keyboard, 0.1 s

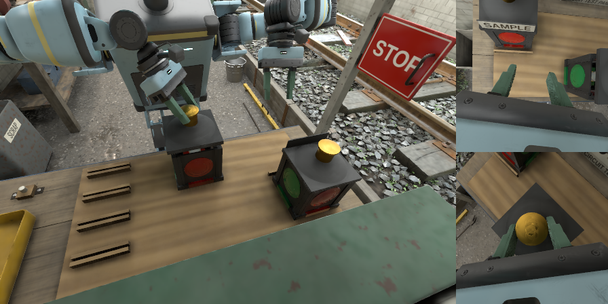R -90 328 441, 51 85 -14, -27 0 -96, 51. L 155 317 518, 6 87 -50, -99 0 -12, 55. Base. Camera 578, 3 73 68, 100 -3 0

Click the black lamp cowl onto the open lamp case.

R> f1 x10
